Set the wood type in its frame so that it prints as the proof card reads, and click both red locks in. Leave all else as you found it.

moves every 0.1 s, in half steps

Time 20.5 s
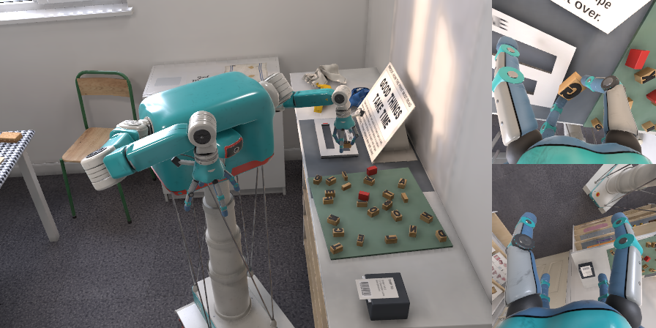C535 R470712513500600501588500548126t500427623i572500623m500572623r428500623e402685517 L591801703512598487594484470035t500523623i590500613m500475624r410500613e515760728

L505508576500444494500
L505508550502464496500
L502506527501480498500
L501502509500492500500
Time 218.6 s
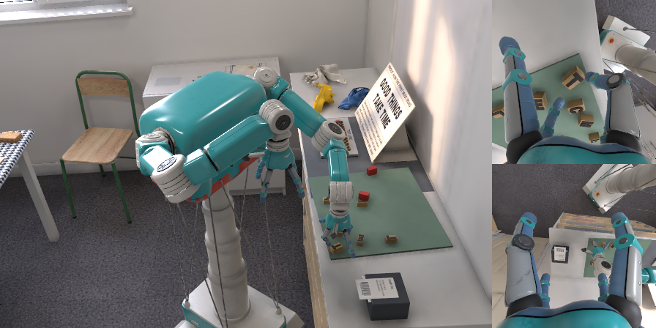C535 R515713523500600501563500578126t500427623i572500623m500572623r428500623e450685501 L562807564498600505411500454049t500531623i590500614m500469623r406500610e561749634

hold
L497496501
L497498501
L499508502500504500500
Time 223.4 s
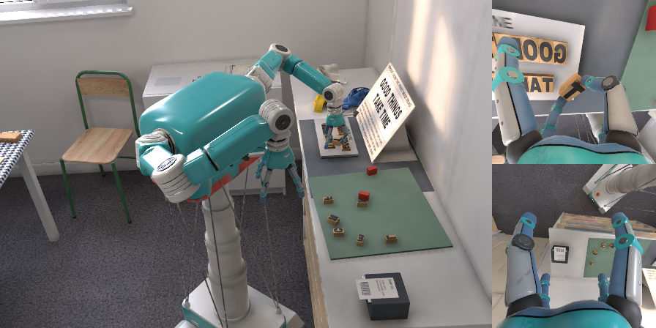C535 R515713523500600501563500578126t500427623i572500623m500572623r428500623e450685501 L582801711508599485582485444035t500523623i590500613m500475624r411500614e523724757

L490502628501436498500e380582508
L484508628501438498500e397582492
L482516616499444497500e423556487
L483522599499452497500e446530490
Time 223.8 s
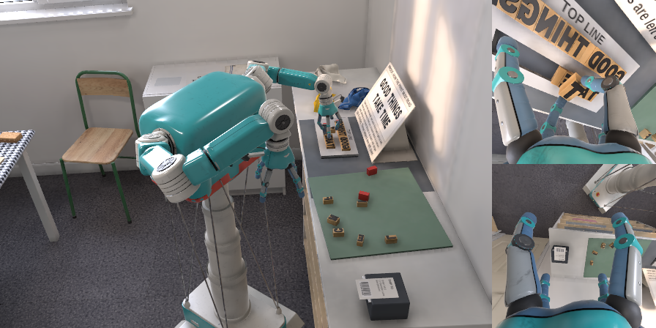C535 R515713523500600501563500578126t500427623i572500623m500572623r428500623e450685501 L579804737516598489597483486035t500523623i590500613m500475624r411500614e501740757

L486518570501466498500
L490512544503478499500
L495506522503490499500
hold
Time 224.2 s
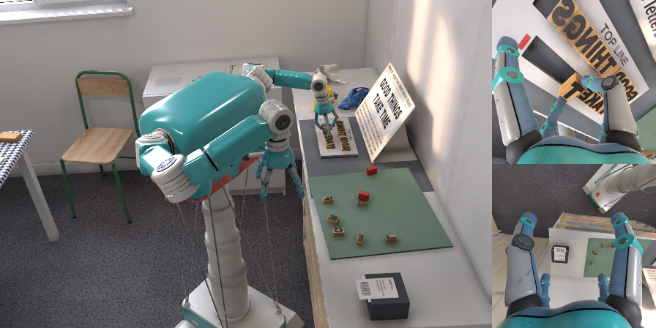C535 R515713523500600501563500578126t500427623i572500623m500572623r428500623e450685501 L577807746518598492598482499035t500523623i590500613m500475624r411500614e496742756

L500498500500500500500
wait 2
L500496500
hold
L500496500
L501496498
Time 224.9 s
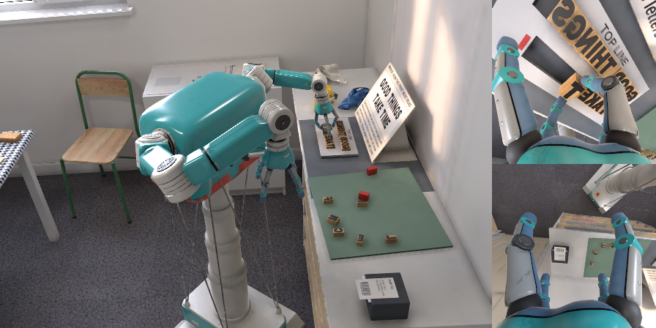C535 R515713523500600501563500578126t500427623i572500623m500572623r428500623e450685501 L577807746518598492598482500035t500523623i590500613m500475624r411500614e496742756

hold
hold
hold
L501506498
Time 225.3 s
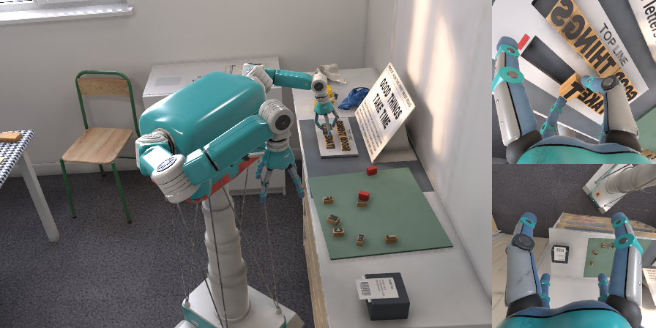C535 R515713523500600501563500578126t500427623i572500623m500572623r428500623e450685501 L577807745518598492598482499035t500523623i590500613m500475624r411500614e496742756

L500516496500502500500
L499518497
L498516499
L496510500
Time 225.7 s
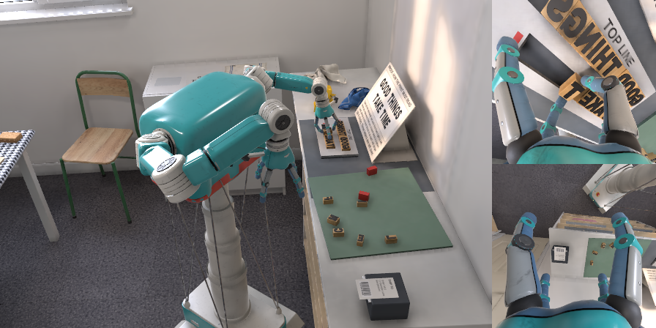C535 R515713523500600501563500578126t500427623i572500623m500572623r428500623e450685501 L577811745518598492598482499035t500523623i590500613m500475624r411500614e497744755

L496504500
L494500500
L496498500500500504500
L500500500500500515500
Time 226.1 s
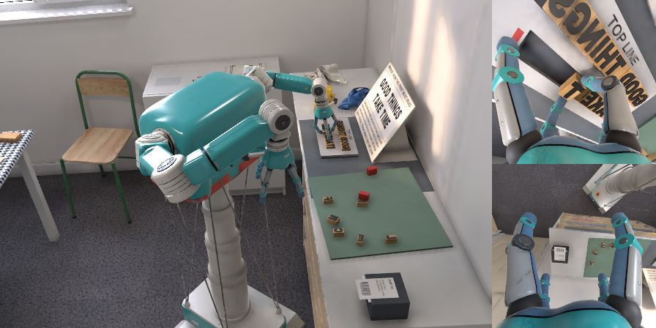C535 R514713523500600501563500578126t500427623i572500623m500572623r428500623e450685501 L576812745515599492599485499035t500523623i590500613m500475624r411500614e496744755

L506504500498500525500
L507506499499500523500
L506504496500500515500
L503500493501500507500
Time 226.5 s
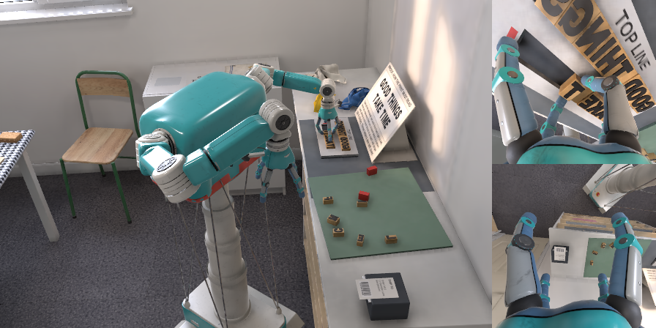C535 R515713523500600501563500578126t500427623i572500623m500572623r428500623e450685501 L578814744501600492600499499035t500523623i590500613m500475624r411500614e506743756

L501498487
L501500492
L502502496
hold
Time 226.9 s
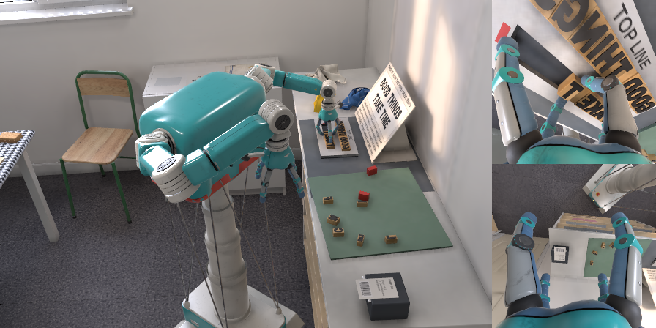C535 R515713523500600501563500578126t500427623i572500623m500572623r428500623e450685501 L578814743500600492600500499034t500523623i590500613m500475624r411500614e507743755

hold
Lt500498499m500504498r497500498
L500496500t500499500m500501500r499500499
L500494500t500501500m500499500r499500500
L500490500t500502500m500498500
L500478500t500504500m500497500
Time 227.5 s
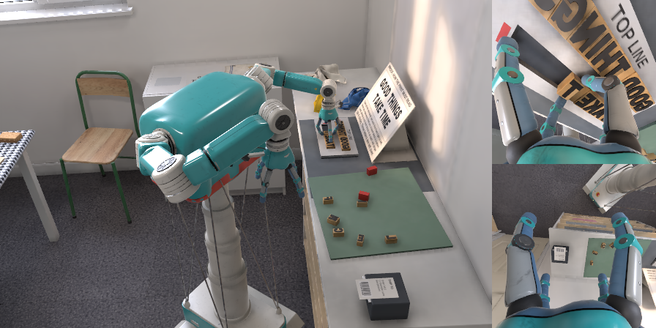C535 R515713523500600501563500578126t500427623i572500623m500572623r428500623e450685501 L578813743500600492600499499038t500525623i590500613m500473624r411500615e507743756

L499466497t500505500m500496500r500500501
L498456488t500506500i503500498m500495500r496500497
L503450473i504500497r495500496
L508460445i505500496r495500496
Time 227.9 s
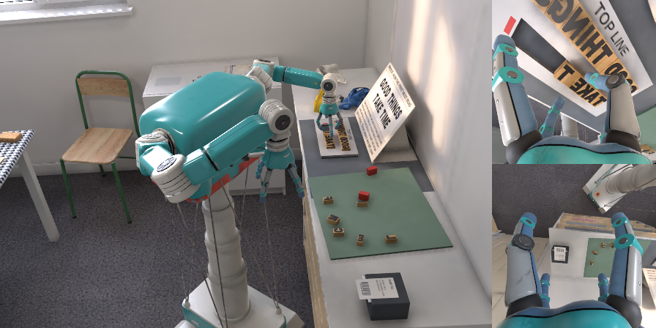C535 R515713523500600501563500578126t500427623i572500623m500572623r428500623e450685501 L578804738501600492600499499049t500531623i593500611m500469624r407500612e507739757

L513472417500502500500m500500499r496500496
L515484396
L516492383500504500500i502500499r498500498
L516498379r498500498e566528476
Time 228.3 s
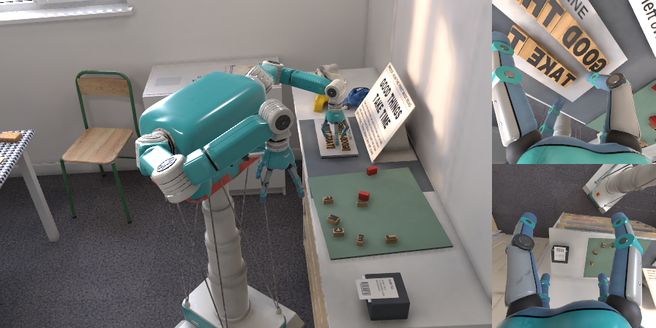C535 R515713523500600501563500578126t500427623i572500623m500572623r428500623e450685501 L581802715500600493600500496048t500531623i596500608m500469623r407500611e516740755

L517498377500502500500r498500498e574532468
L517496377500502500500
L517496377
L517496377498504499500r498500498
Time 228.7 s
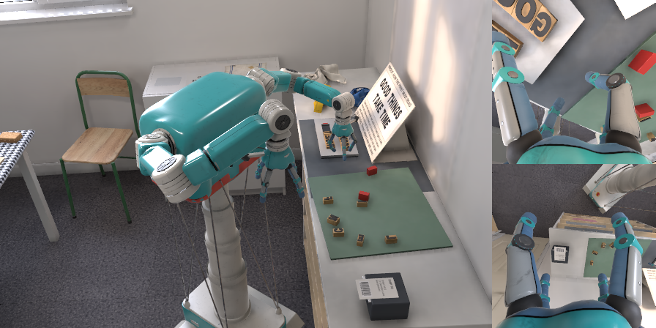C535 R515713523500600501563500578126t500427623i572500623m500572623r428500623e450686501 L585802687500600494600500495048t500531623i596500608m500469623r408500612e534747747

L517496377r498500498
L516496379500502500500r498500498e577544419
L515496376500502500500e571548406
L515496376500504500500e566542399
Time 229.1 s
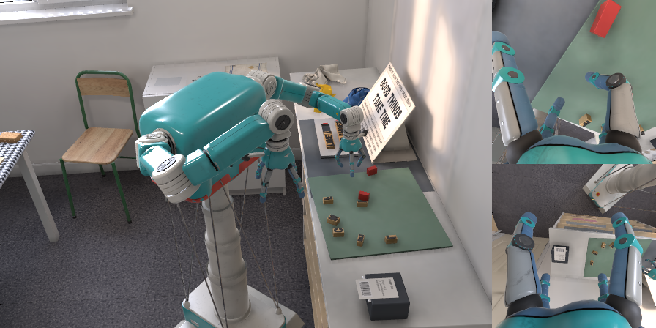C535 R515713523500600501563500578126t500427623i572500623m500572623r428500623e450685501 L589802660500600494600500493049t500531623i596500608m500469623r410500614e551756729

L515494376
L517494377500502500500
L515498381e554506397
L513506391498504499500e543498407
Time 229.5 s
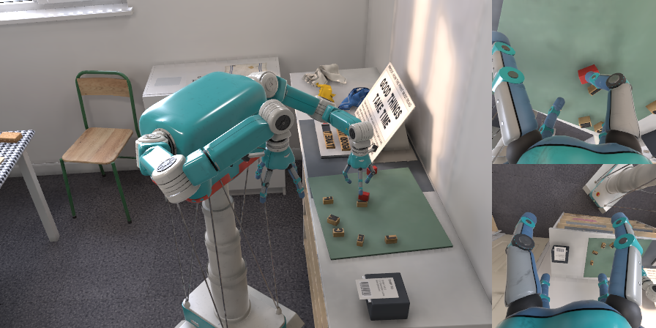C535 R515713523500600501563500578126t500427623i572500623m500572623r428500623e450685501 L592802634500600495600500491049t500531623i596500608m500469623r410500614e564761705

L511512407
L505516435
L503516462500500500500
L502508486
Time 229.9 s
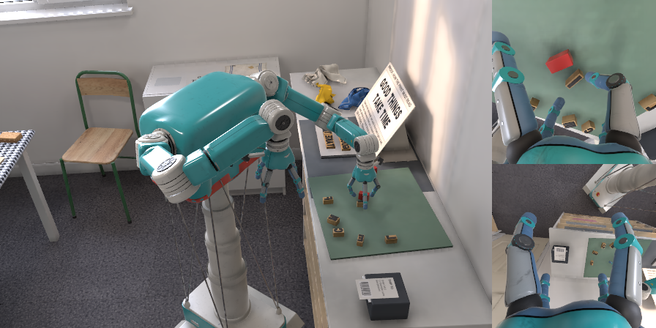C535 R515713523500600501563500578126t500427623i572500623m500572623r428500623e450685501 L594806621499600495599500490049t500531623i596500608m500469623r410500614e568762691

L499500497
hold
hold
hold
hold
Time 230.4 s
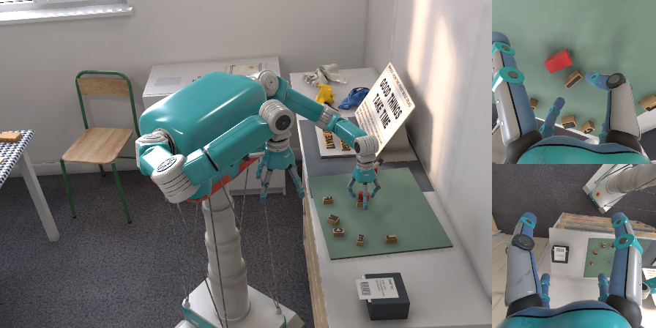C535 R515713523500600501563500578126t500427623i572500623m500572623r428500623e450685501 L594806621499600495599500490049t500531623i596500608m500469623r410500614e568762691

hold
hold
L496508500
L494520498
L494528498
